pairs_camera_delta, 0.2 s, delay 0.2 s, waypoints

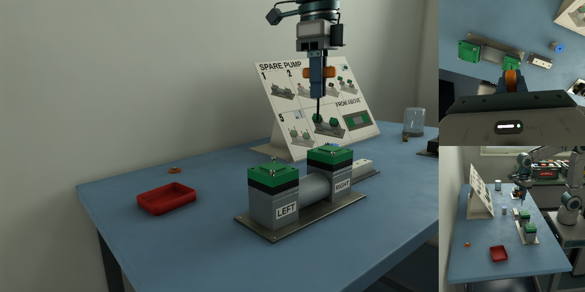R 186 -104 579, 8 97 25, 53 -25 81, 15. Base. Camera 275, -6 -96 -26

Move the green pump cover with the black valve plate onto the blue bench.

position x=-82 y=+22 z=-58 rotation rx=-0.5 ry=-13.6 rz=-3.5 grip=-15
